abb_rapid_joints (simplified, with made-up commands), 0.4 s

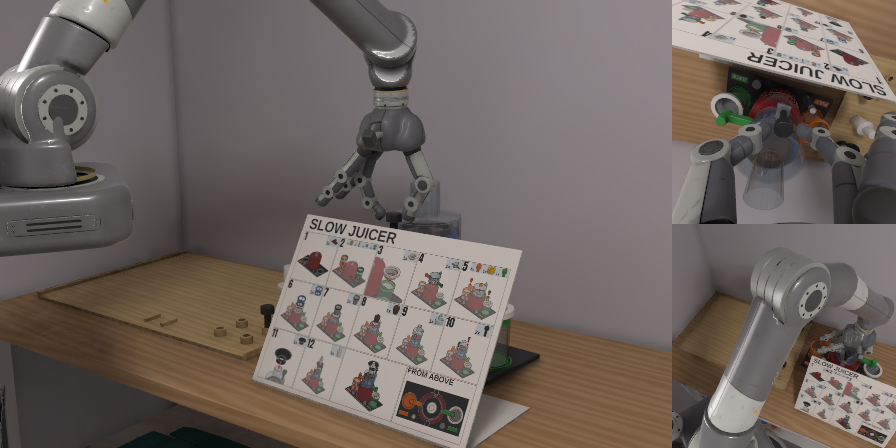R joints -22 32 -19 102 2 54 -152, 614 78 281, 4 4 -100, -67 74 0, 32, tips 0 -29 176, 30 123 159, 0 26 179, -30 122 159. Torso joints 978. Base. Camera 63 -1300 595, 30 93 -22, 95 -31 -2
MoveAbsJ [-22.0,32.1,-19.0,102.1,2.4,53.7,-152.1], v10, fine, tool0;
g_MoveTo 31.7;
Set_thumb [0.0,-28.7,175.5];
Set_index [30.3,123.1,158.6];
Set_middle [0.0,26.3,178.5];
Set_ring [-30.3,122.0,159.5];
Set_torso [978.1];
Set_base [0.0,0.0,0.0];

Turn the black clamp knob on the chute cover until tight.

MoveAbsJ [-22.5,32.4,-19.5,102.4,3.1,53.0,-149.5], v10, fine, tool0;
g_MoveTo 8.8;
Set_thumb [0.0,-19.9,173.9];
Set_index [30.3,123.8,157.7];
Set_middle [0.0,13.8,175.0];
Set_ring [-30.3,124.6,156.8];
